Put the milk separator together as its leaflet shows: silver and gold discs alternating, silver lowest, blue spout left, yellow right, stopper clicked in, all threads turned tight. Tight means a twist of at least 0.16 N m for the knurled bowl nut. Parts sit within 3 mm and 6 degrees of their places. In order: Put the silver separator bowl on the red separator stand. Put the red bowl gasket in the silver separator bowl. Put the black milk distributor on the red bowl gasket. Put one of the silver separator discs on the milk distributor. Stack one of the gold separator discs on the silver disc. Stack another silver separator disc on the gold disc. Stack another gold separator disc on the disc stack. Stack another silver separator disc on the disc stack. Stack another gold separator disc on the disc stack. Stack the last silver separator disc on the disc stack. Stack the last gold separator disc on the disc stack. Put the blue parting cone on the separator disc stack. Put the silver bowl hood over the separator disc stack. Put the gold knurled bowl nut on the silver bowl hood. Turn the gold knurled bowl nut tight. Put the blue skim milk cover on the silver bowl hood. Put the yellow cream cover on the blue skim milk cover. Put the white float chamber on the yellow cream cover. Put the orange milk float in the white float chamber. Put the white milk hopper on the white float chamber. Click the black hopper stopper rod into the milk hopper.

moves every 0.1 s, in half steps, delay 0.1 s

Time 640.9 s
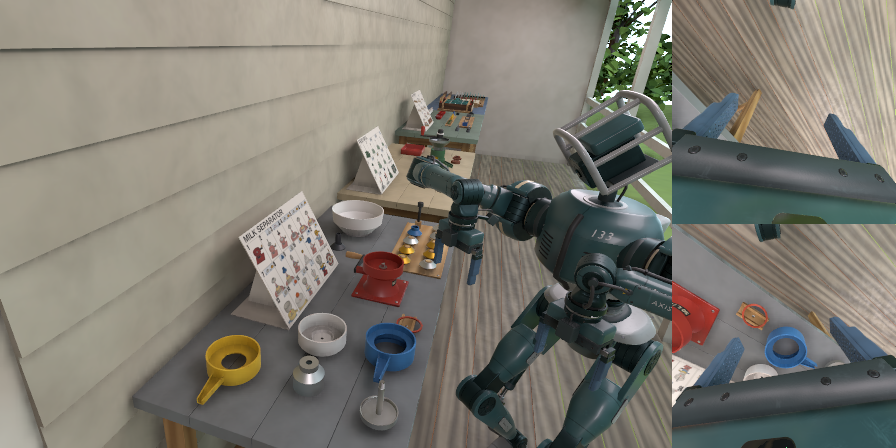C524 R583637493500600500551500414110e571593567 L623650421500600500550500414110e687605384

hold
R502496524
R505488559
R510482586
R511482599
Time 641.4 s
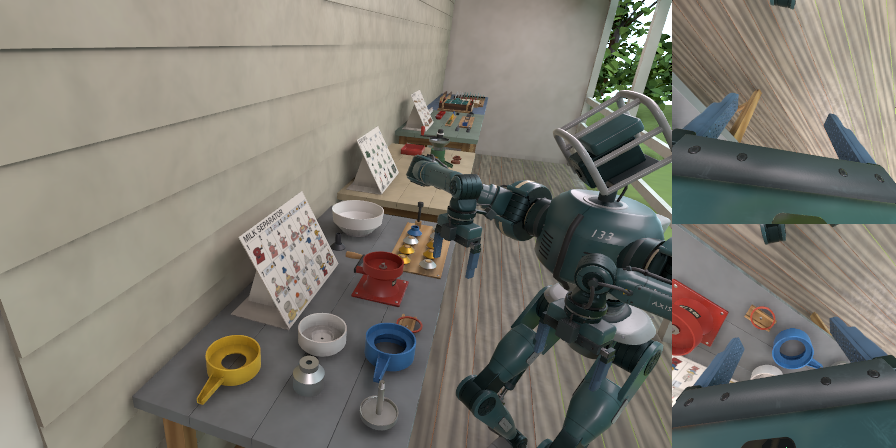C524 R585635507500600499551499414110e573594578 L623650421500600500550500414110e687605384

R510482604
R512480606
R512480606e548518596
R512480606
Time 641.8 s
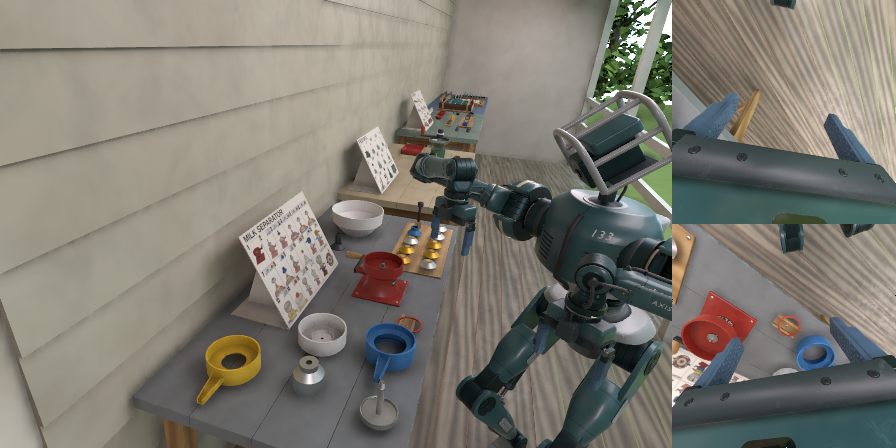C524 R586631527500600499551499414110e581598600 L623650421500600501550500414110e687605384

R512482600
R510484592
R507488563
R504494526
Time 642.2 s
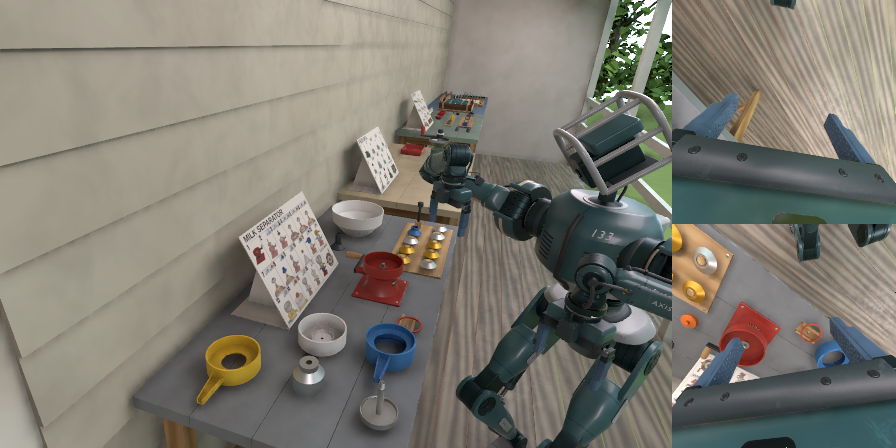C524 R588628546500600499551499414110e592605614 L623650421500600500550500414110e687605384

hold
R500500500
hold
B500500497
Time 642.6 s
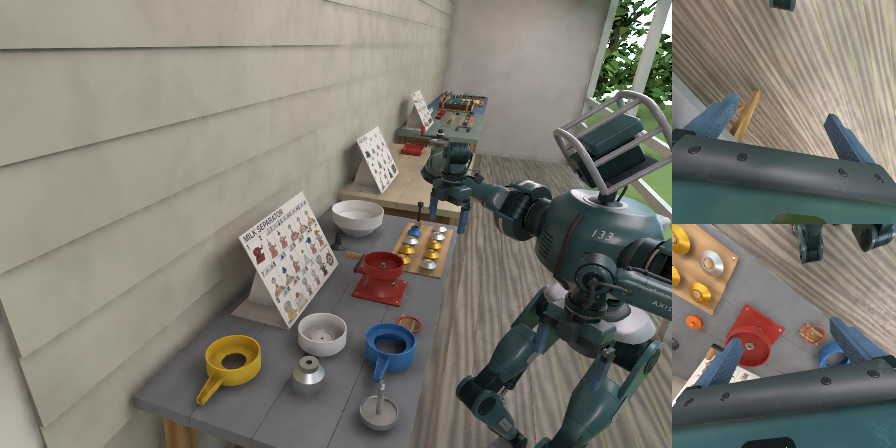C524 R589627546500600500551500414110e592605615 L623650421500600500550500414110e687605384

B502499489
B503499479
B505499468
B506498459
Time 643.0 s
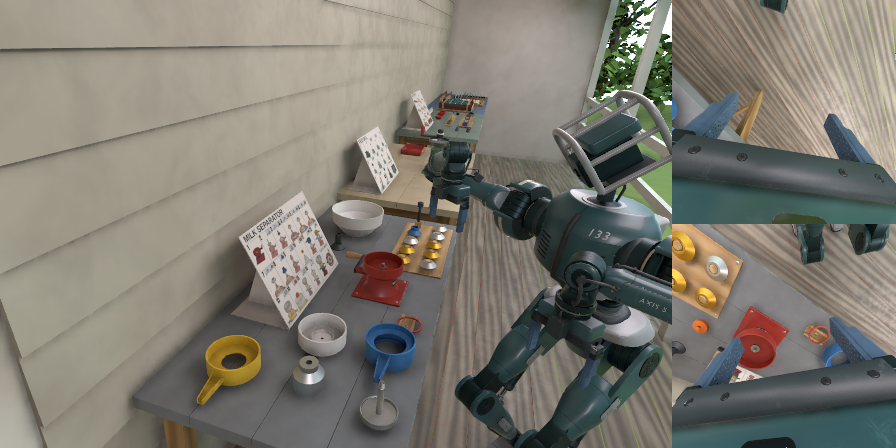C524 R590627553500600500544500410110e597605620 L615650426500600500544500410110e678605384

B507497450
B508497442
B509496434
B510496429
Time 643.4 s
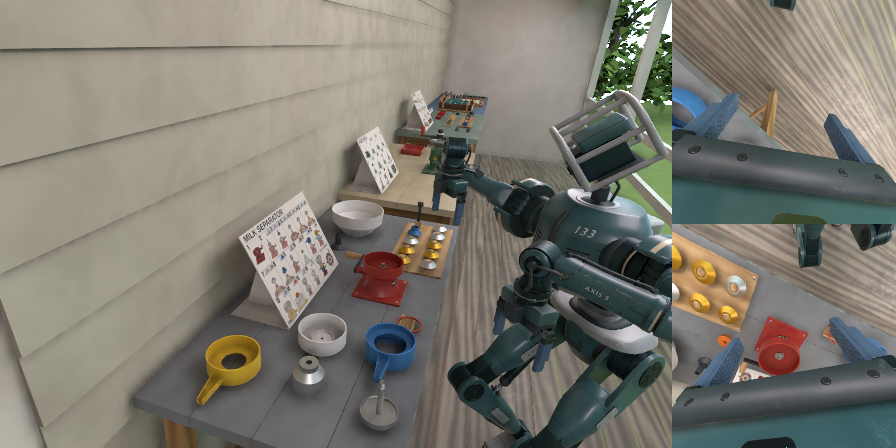C524 R593627567500600500530500404110e613605633 L598650438500600500529500404110e652605387

B511496426
B511496423
B511496421
B511495422
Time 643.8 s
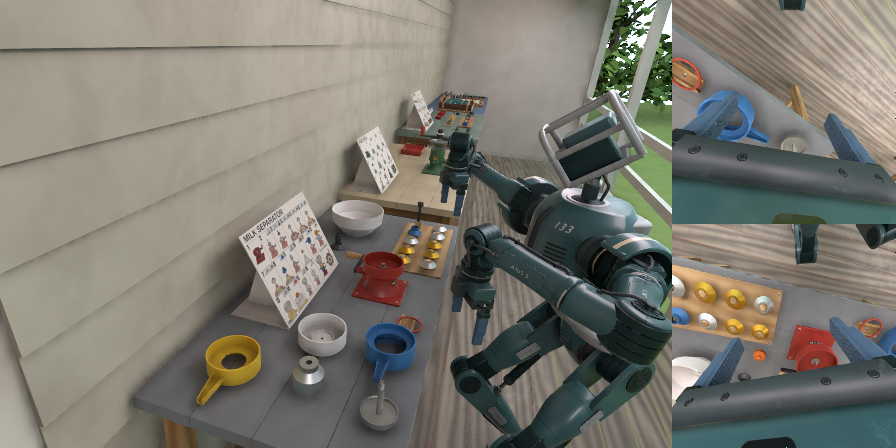C524 R604627589500600500503500400110e637605646 L575650463501600500503500400110e618605397

B510495424
B510496427
B510497431
B509497437
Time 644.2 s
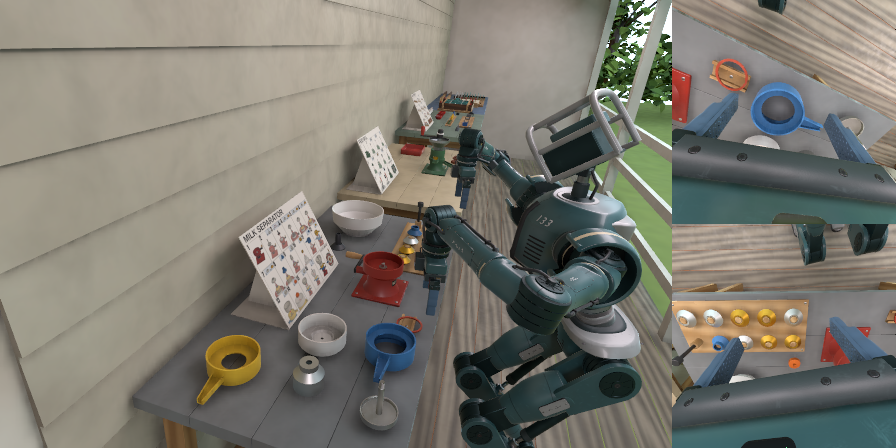C524 R616627602500600500484500401110e663605652 L563650484501600500483500401110e588605415

B508497444
B507497452
B505498462
B504499472
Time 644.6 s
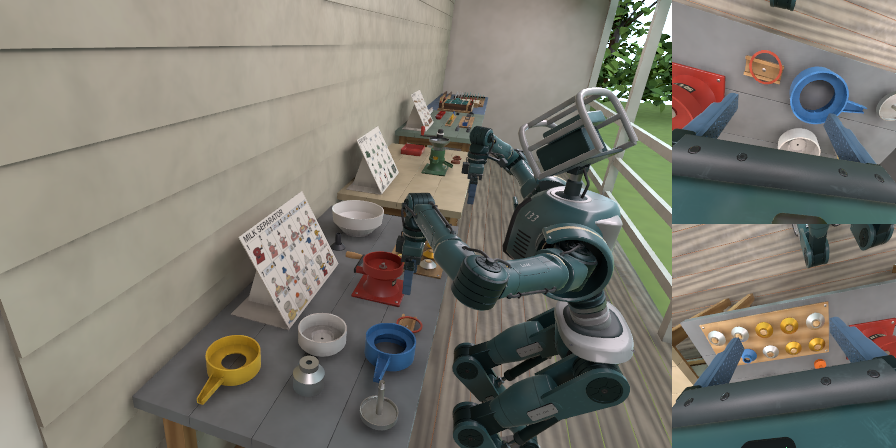C524 R627627611500600500469500405110e680605654 L556650503501600500469500405110e571605430

B502499482
B501499492
hold
hold
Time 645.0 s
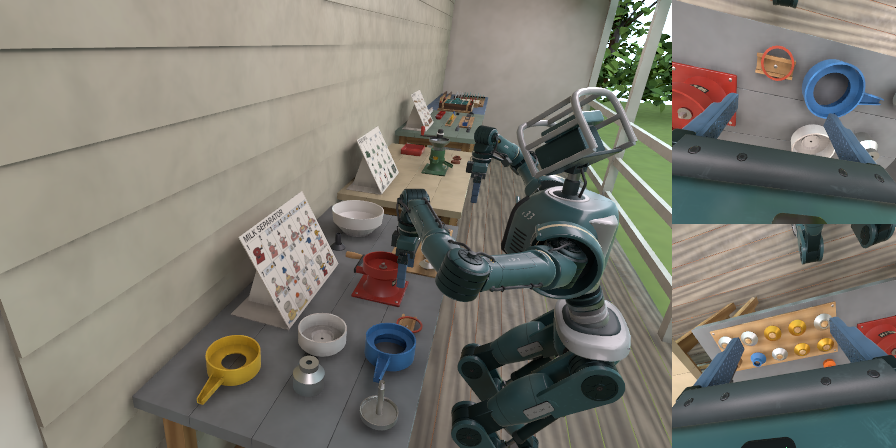C524 R629627613500600500466500406110e684605654 L555650507501600500465500406110e567605434

L491506465500496497460
L483510431498494494460
L479512410498492491460
L477514406498490491460
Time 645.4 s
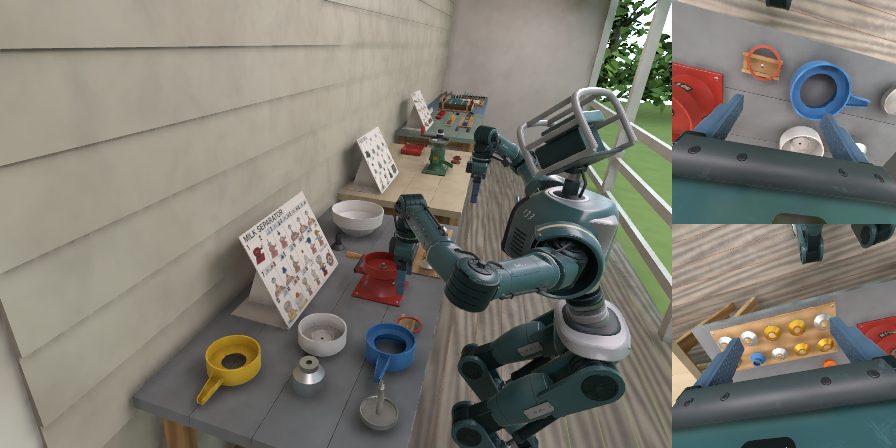C524 R629627613500600500466500406110e684605654 L552651494504600499469501405089e573607424

L477514406498490491460
L479514405498490491460
L478514403498490491500
L476514405496490493500
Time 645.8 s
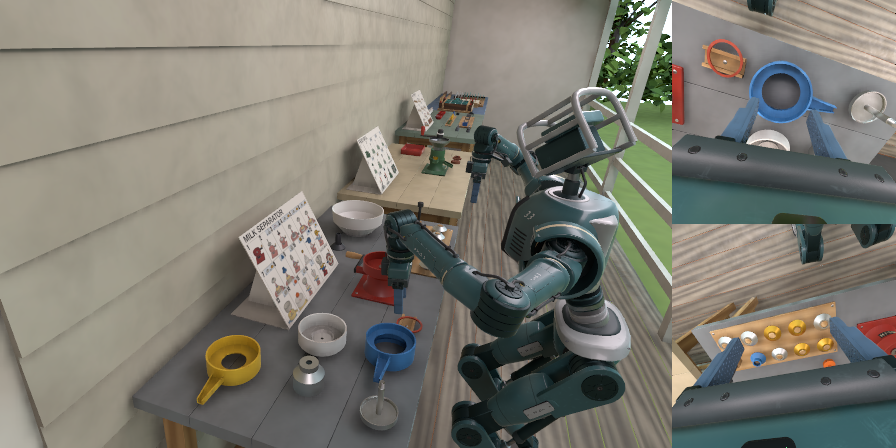C524 R629627613500600500466500406110e684605654 L547655473511599499477502403053e583611413

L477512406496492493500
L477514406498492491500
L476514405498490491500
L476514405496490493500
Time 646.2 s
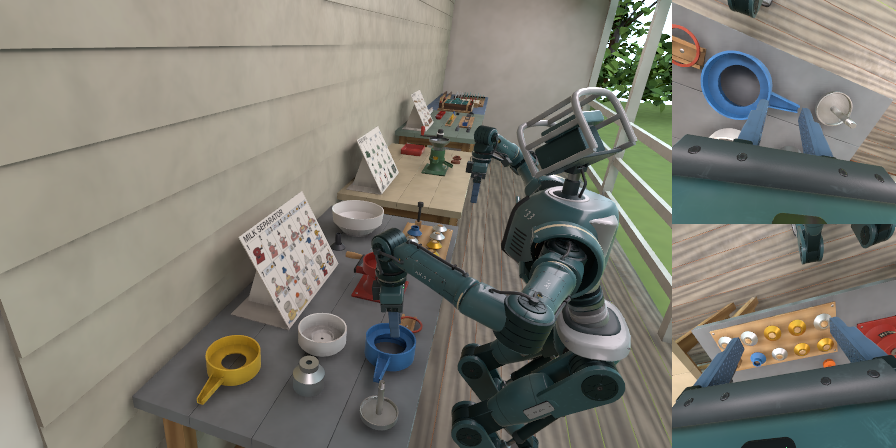C524 R629627613500600500466500406110e684605654 L542658452518598499484501401040e590613407

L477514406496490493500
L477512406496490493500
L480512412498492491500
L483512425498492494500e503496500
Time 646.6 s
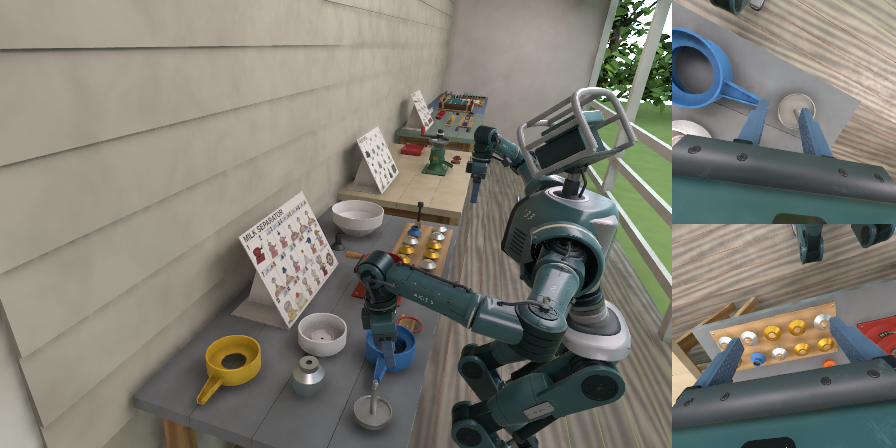C524 R629627613500600500466500406110e684605654 L537660432524597499491501400040e593615405

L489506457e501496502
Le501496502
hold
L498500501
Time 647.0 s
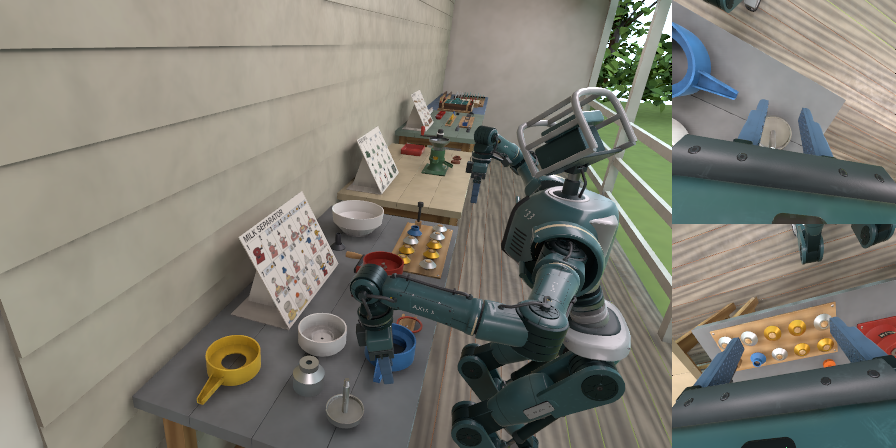C524 R629627613500600500466500406110e684605654 L536661426525597498493500400040e593614404

L496502501
L473502502501500507500
L447502503502500517500
L430502505501500523500
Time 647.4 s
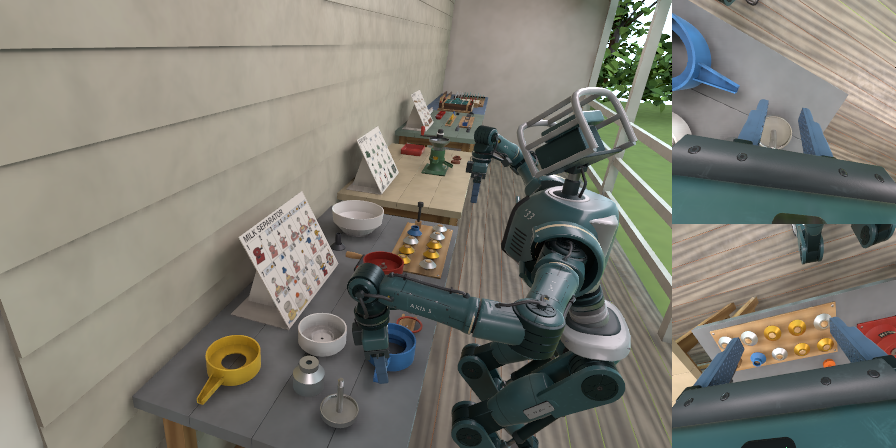C524 R629627613500600500466500406110e684605654 L530662427519598499493500400040e591613406

L420502505502500527500
L426502506501500526500
L441500505501502520500
L467500502500502513500
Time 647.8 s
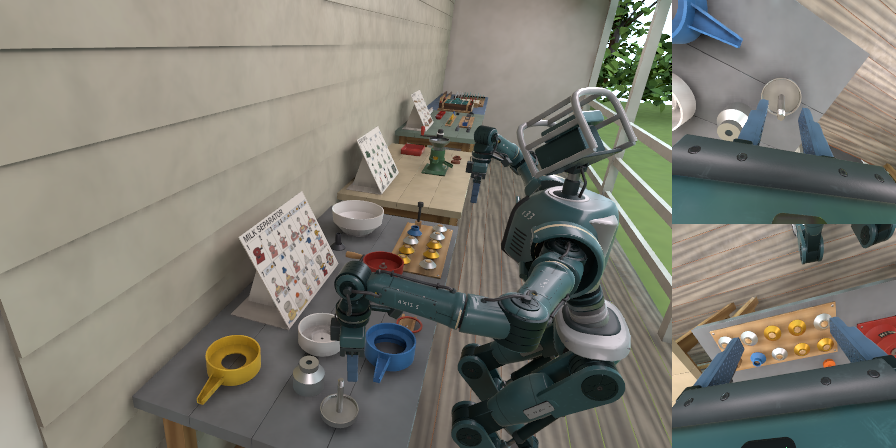C524 R629627613500600500466500406110e684605654 L515662428502600500492500400040e586613410

hold
hold
L500500500
L498504501
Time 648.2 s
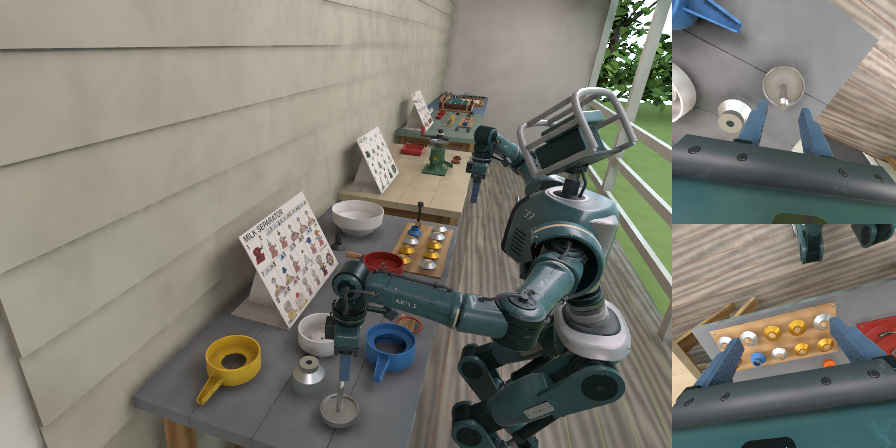C524 R629627613500600500466500406110e684605654 L513662428500600500492500400040e586613410

L494526500
L492550499
L494564500
L497566500
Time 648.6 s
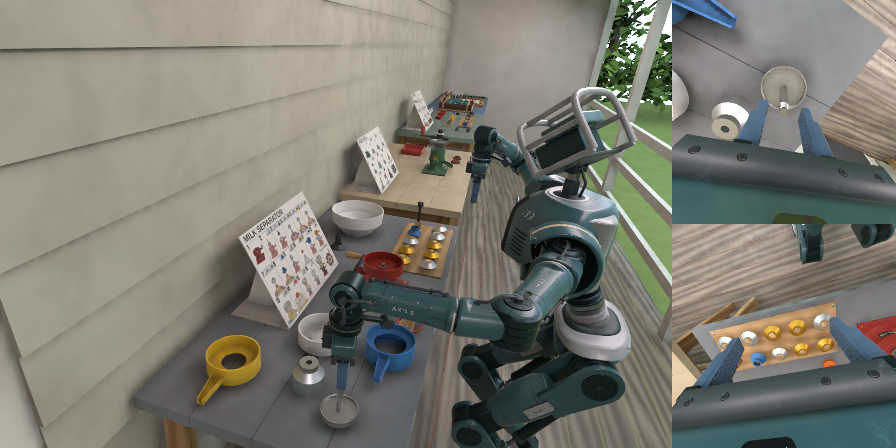C524 R629627613500600500466500406110e684605654 L512671428500600500492500400040e585615410

L500554500
L500538500
L500518500
hold
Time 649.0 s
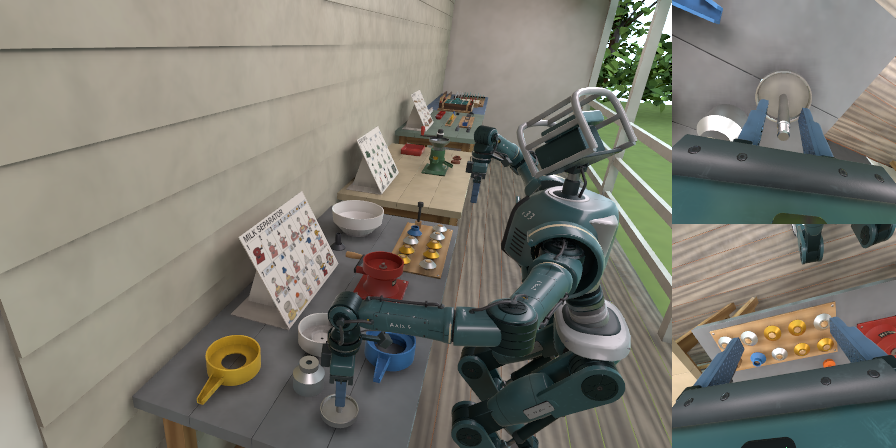C524 R629627613500600500466500406110e684605654 L512680427500600500492500400040e585618411

hold
L500500500500498500460
hold
hold
hold
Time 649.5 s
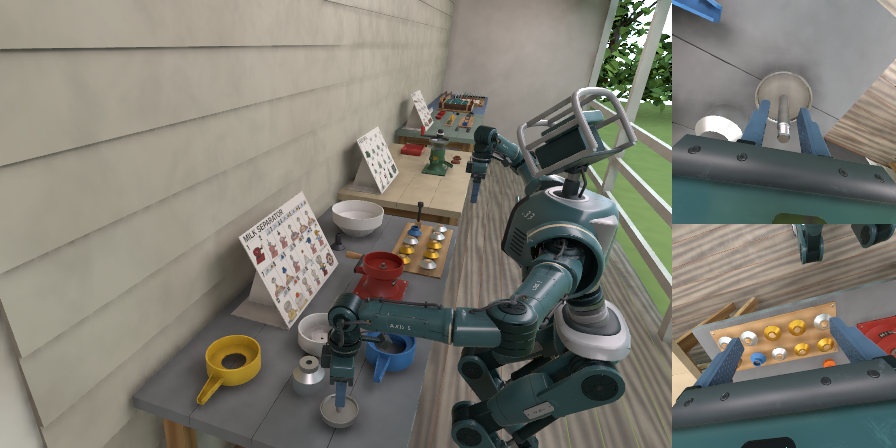C524 R629627613500600500466500406110e684605654 L512680427500600500493500400027e585618411

hold
hold
hold
hold
L500470503e500486497
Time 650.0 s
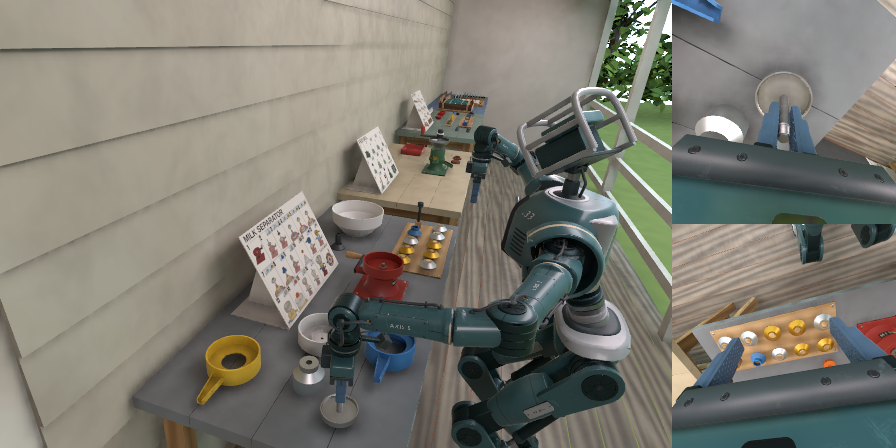C524 R629627613500600500466500406110e684605654 L512680428500600500493500400014e585618411

L502442509
L509434532
L516444555
L520458578
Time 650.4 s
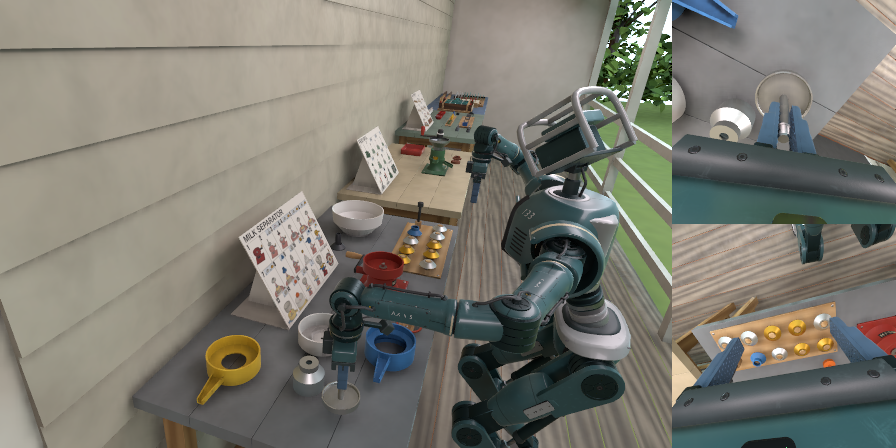C524 R629627613500600500466500406110e684605654 L514668434500600500493500400014e585614410

L524470593
L525476597
L527478596e479488521
L526478598e475488524
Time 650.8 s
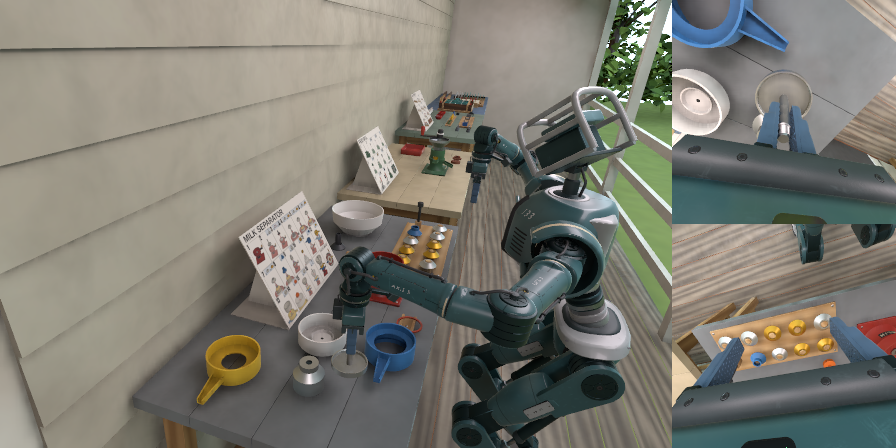C524 R629627613500600500466500406110e684605654 L519663452500600499493499400014e582613414

L525478597e474490528
L527480596e469488534
L527478596e469488537
L525476597e465484546
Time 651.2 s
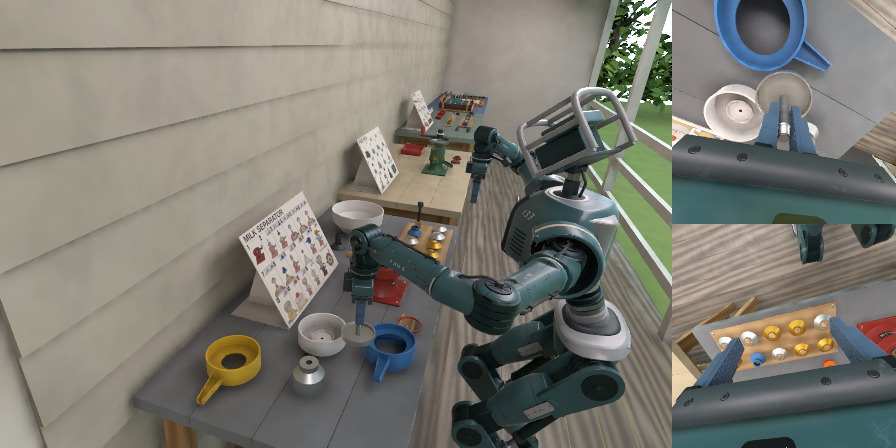C524 R629627613500600500466500406110e684605654 L524658473500600499493499400014e575610421

L526478598
L525478597
L527478596
L527478596
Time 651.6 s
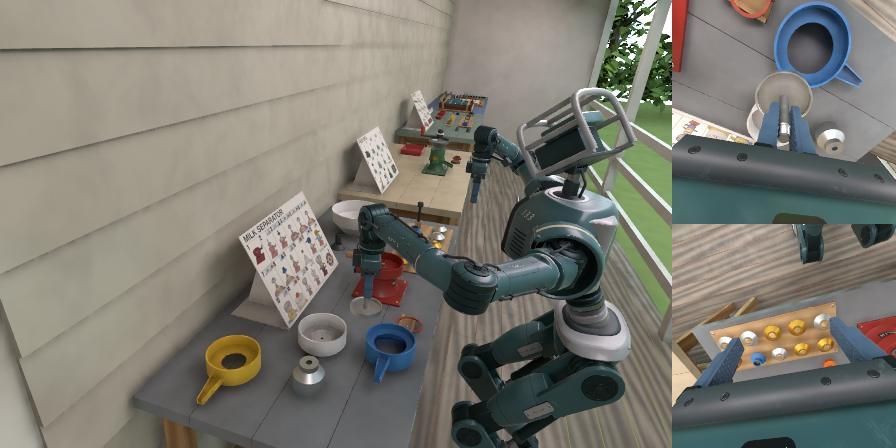C524 R629627613500600500466500406110e684605654 L530654495500600499493499400014e567607433

L526480598
L526484598e473482573
L526486598e477482575
L525488597e481486577
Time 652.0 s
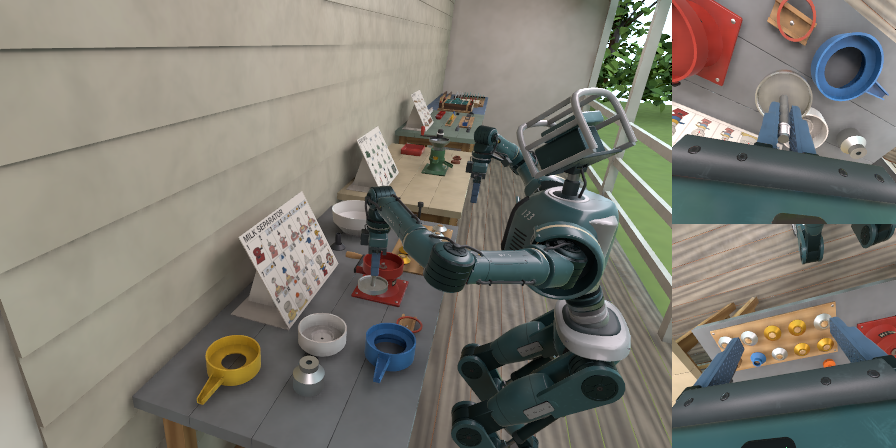C524 R629627613500600500466500406110e684605654 L537649519500600499493499400014e561604449

L526490598e485490581
L526492598e491488584
L526494598
L528498597
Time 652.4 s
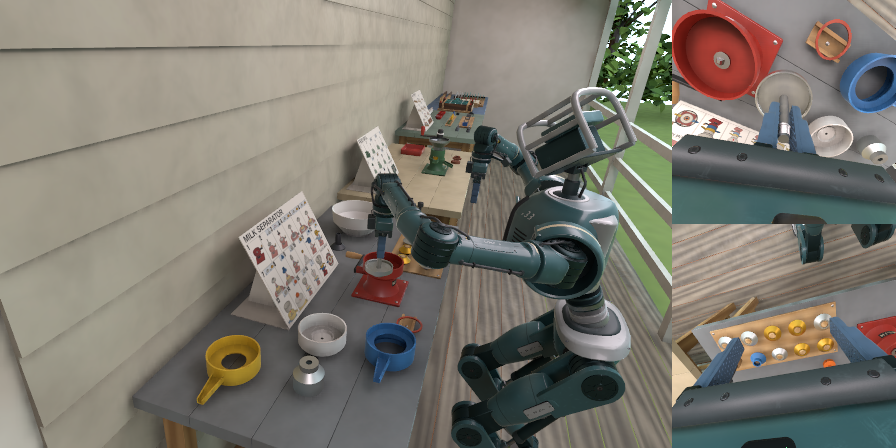C524 R629627613500600500466500406110e684605654 L541648538500600499493499400014e559601469

L527500596
L523498585
L519498568
L510500536
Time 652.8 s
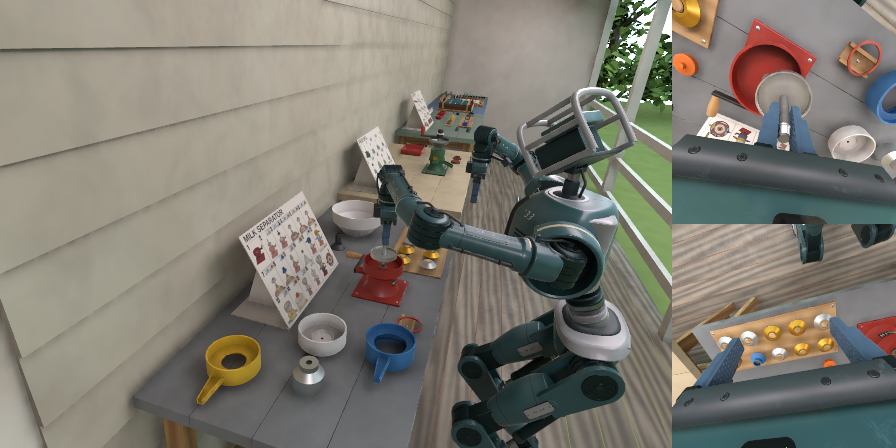C524 R629627613500600500466500406110e684605654 L547648558500600499493499400014e560602487

L503500510
hold
hold
L496514501
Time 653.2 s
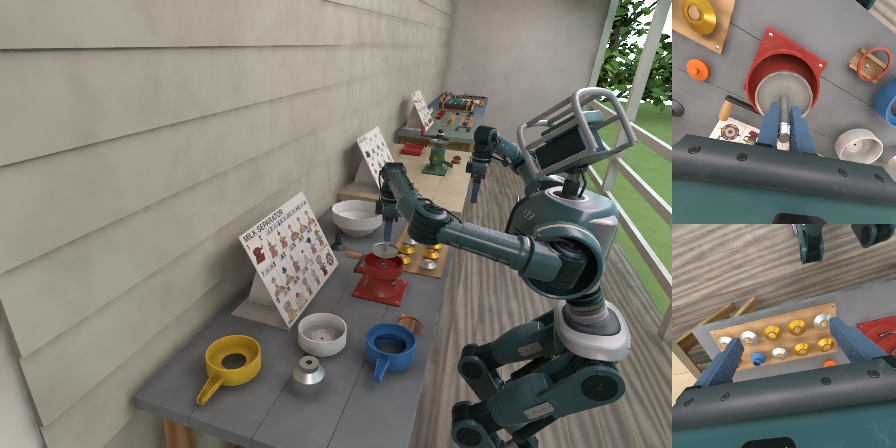C524 R629627613500600500466500406110e684605654 L548648561500600500493500400014e561602488

L494530502
L496532501e499508498
L500522500
L500510500
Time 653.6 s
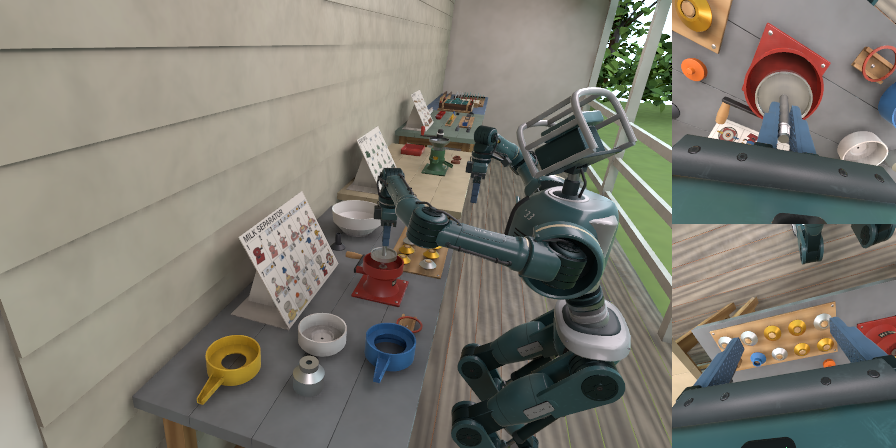C524 R629627613500600500466500406110e684605654 L547654561500600500493500400014e560604488

hold
hold
hold
hold
L502498499500504500500
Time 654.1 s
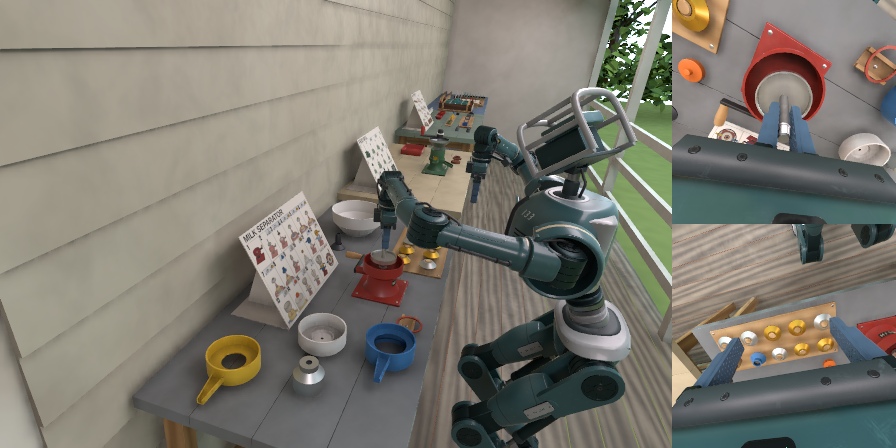C524 R629627613500600500466500406110e684605654 L547655561500600500493500400014e560604488

L502500499500516500500
L500502500500528500500
L500504500500532500500
L500506500500534500500
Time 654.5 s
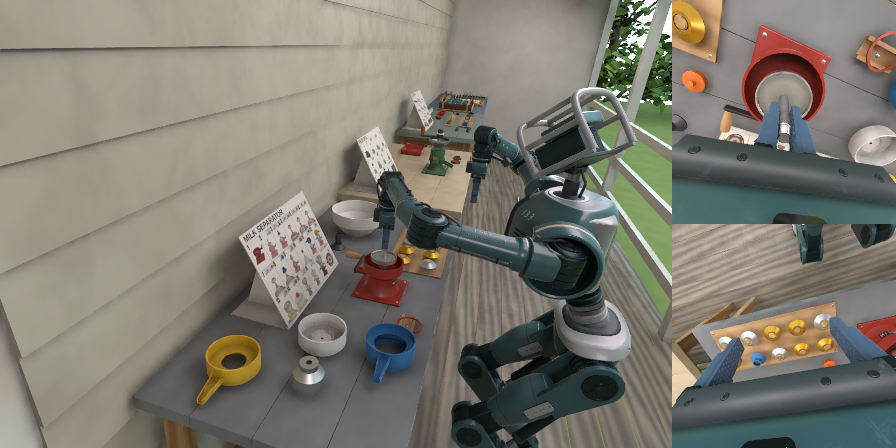C524 R629627613500600500466500406110e684605654 L547655561500600500476500403014e560605487

L500506500500534500500
L500506500500534500500
L500506500500534500500
L500506500500534500500
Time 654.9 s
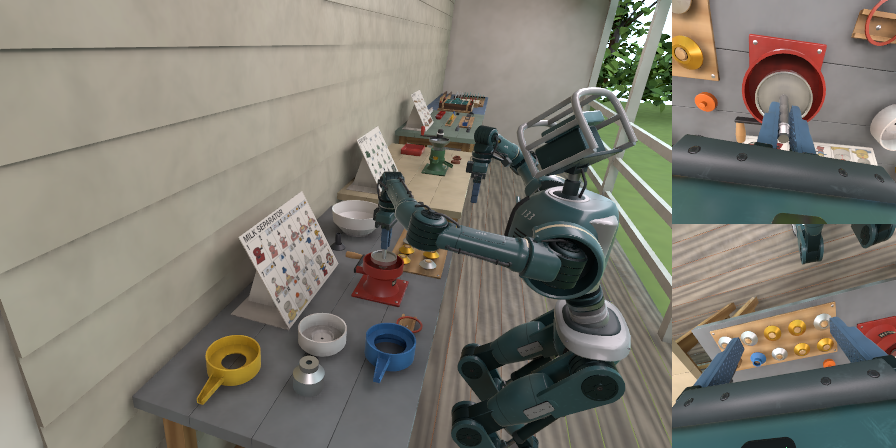C524 R629627613500600500466500406110e684605654 L547655561500600500451500413014e560606487

L498506501500534500500
L498506501500534500500
L500506500500534500500
L500504500500534500500
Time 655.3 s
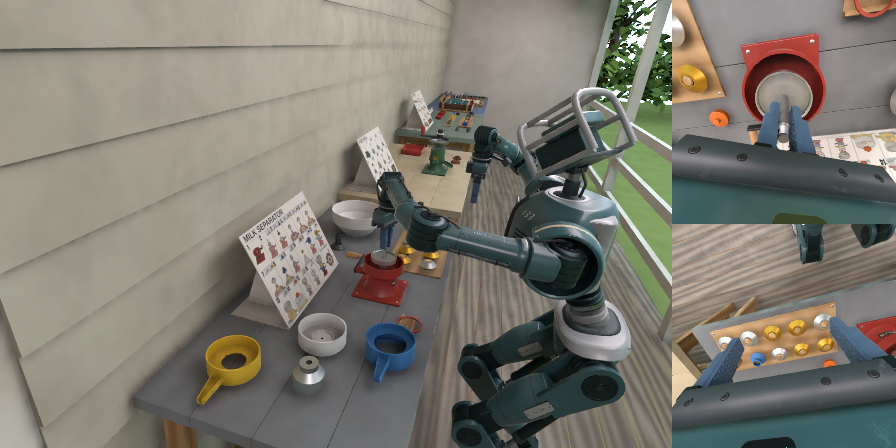C524 R629627613500600500466500406110e684605654 L547655561500600500431500428014e560607487

L500504500500534500500
L500504500500534500500
L500504500500534500500
L500504500500534500500
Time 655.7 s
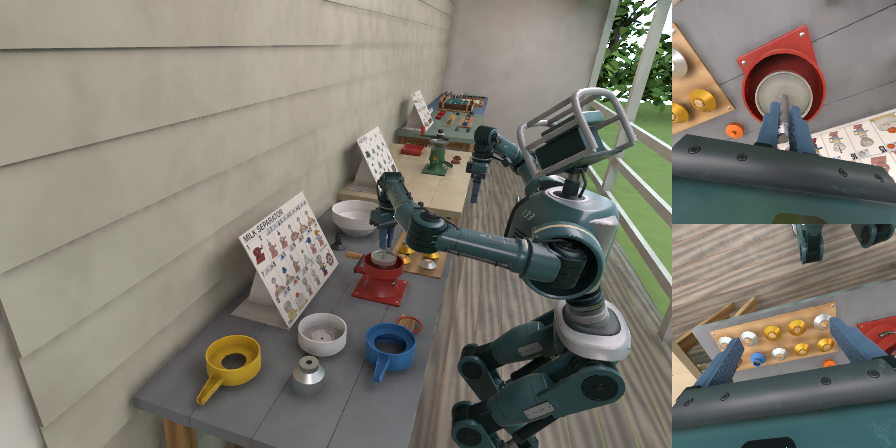C524 R629627613500600500466500406110e684605654 L547655561500600500414500448014e560607487

L500502500500534500500
L500502500500534500500
L500502500500534500500
L501500502500534500500
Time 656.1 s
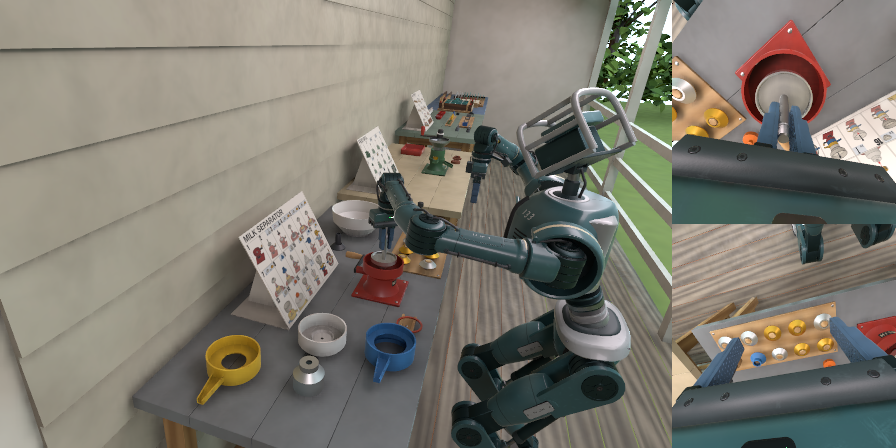C524 R629627613500600500466500406110e684605654 L547656561500600500404500472014e560608487

L501502502500534500500
L501504502500534500500
L500498500500500500500
hold
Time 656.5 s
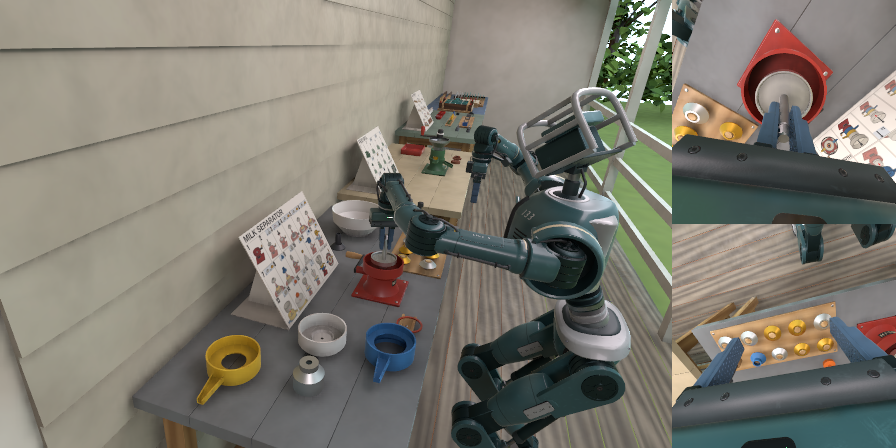C524 R629627613500600500466500406110e684605654 L547656561500600500401500488014e560609488

hold
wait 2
L500500500
L500506500500494500500
L500512500500490500500
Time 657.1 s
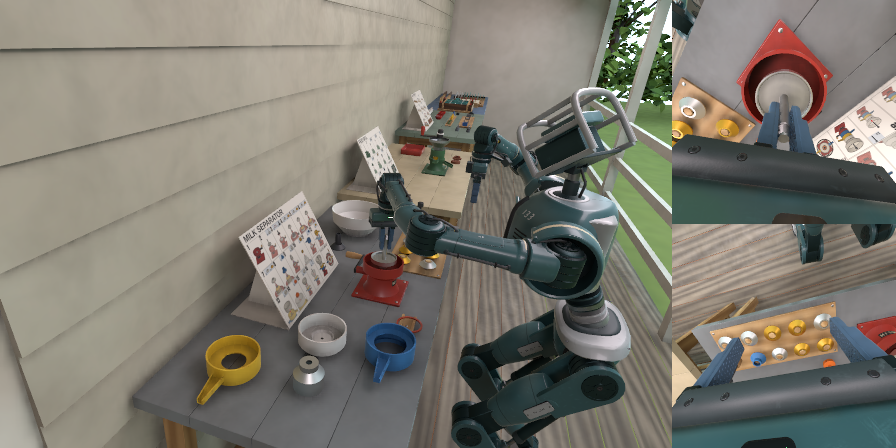C524 R629627613500600500466500406110e684605654 L547656561500600500401500484014e560609488

L500508500500492500500
hold
hold
L500502500500500500518
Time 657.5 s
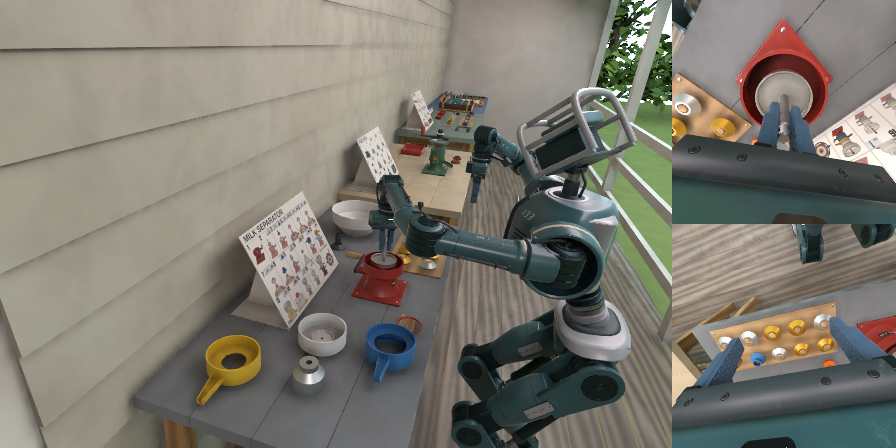C524 R629627613500600500466500406110e684605654 L547658561500600500402500480014e560610487

hold
hold
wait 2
L500500500
L500494500
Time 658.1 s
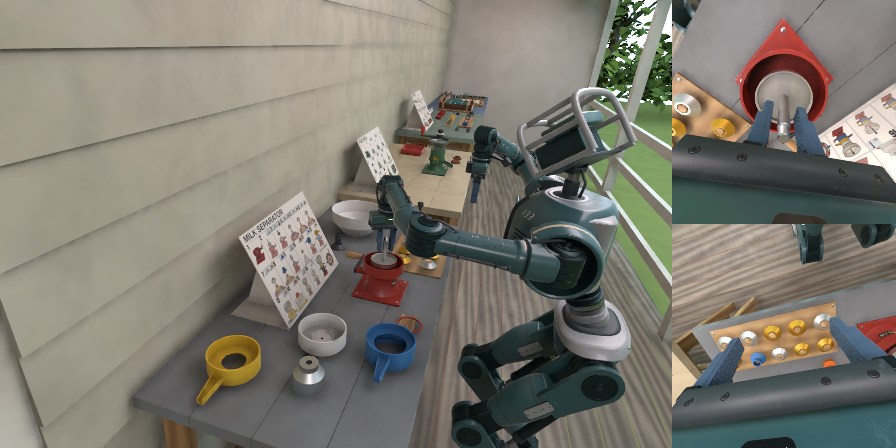C524 R629627613500600500466500406110e684605654 L547658561500600500402500480032e560610487

L500470500
L500448497500502500540
L505448488500504500540
L511468472500508500540
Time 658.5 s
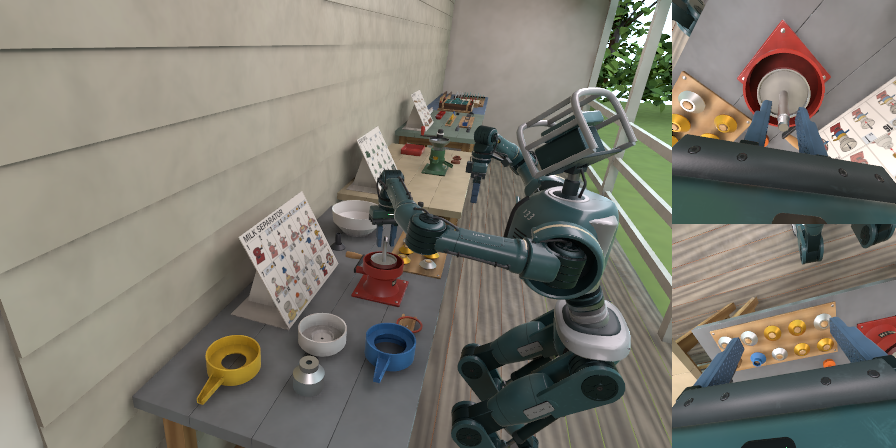C524 R629627613500600500466500406110e684605654 L547650561500600500402500481038e560606487

L514504451500514500540e491496447
L518536435500518500540e488514428
L521554426500522500500
L523560425500522500500
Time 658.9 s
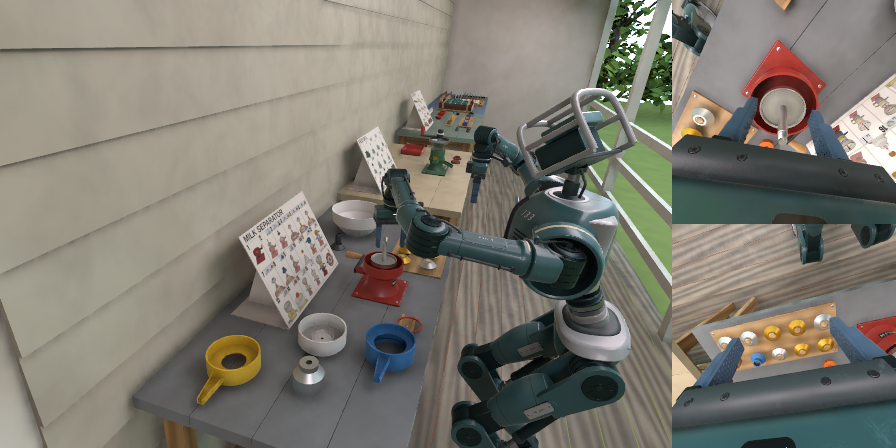C524 R629627613500600500466500406110e684605654 L551653549500600500400500492074e558609473

L524562424499522498500
L524562424499522498500
L523562422500524500500
L524562424500524500500
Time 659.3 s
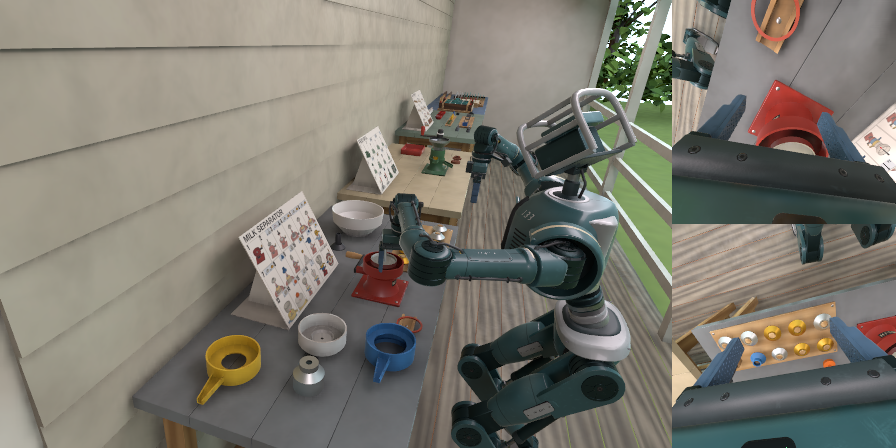C524 R629627613500600500466500406110e684605654 L556667532500600501400500509092e559617455

L524562424497522500500
L523560425497522500500
L521556432500520500500
L519548442500518500500e526512444
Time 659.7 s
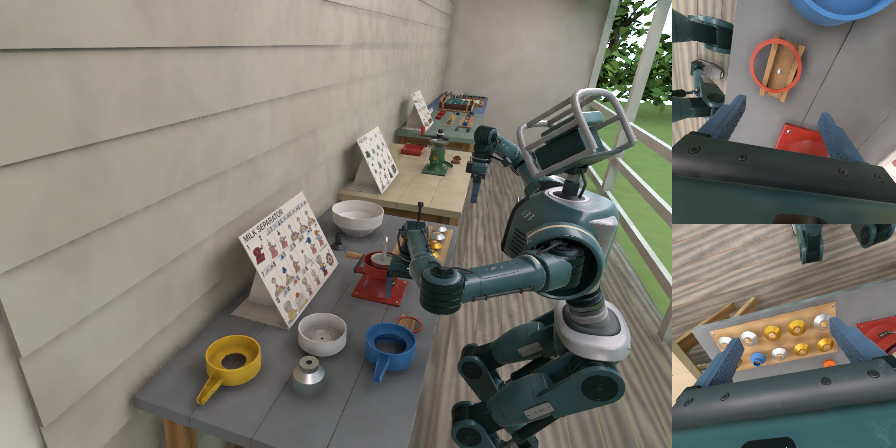C524 R629627613500600500466500406110e684605654 L561680516499600500404499527092e564622439

L511528464e515500469
Le505500490
hold
hold
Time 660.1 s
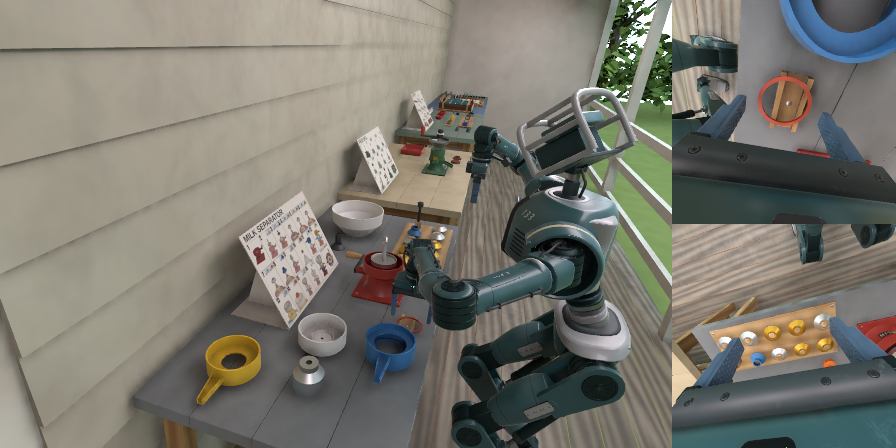C524 R629627613500600500466500406110e684605654 L563685509499600500405499532092e566623435

hold
hold
L499514498
L497528500
L497530500
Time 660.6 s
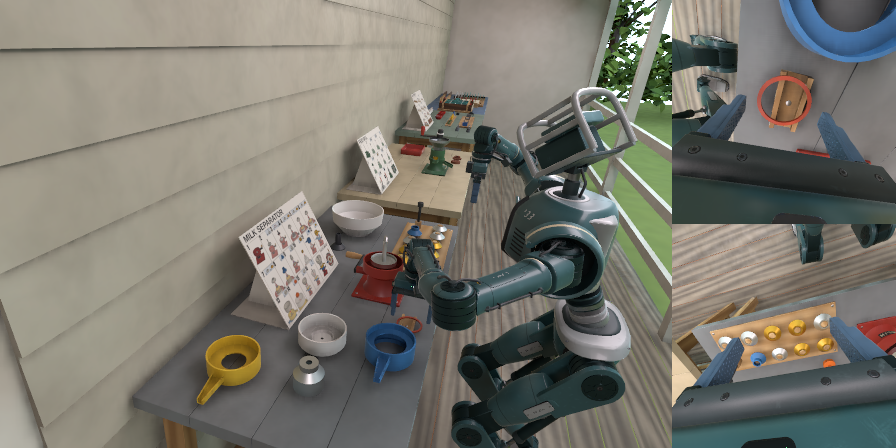C524 R629627613500600500466500406110e684605654 L563687509500600500405500532092e566624435

L500524500
L500514500
hold
hold
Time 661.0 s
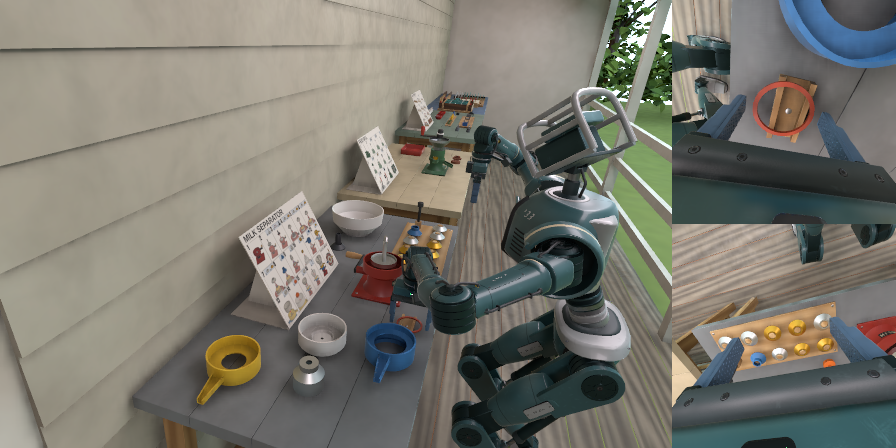C524 R629627613500600500466500406110e684605654 L563692509500600500405500532092e566626435

L500498500500500500477
hold
L500500500
hold
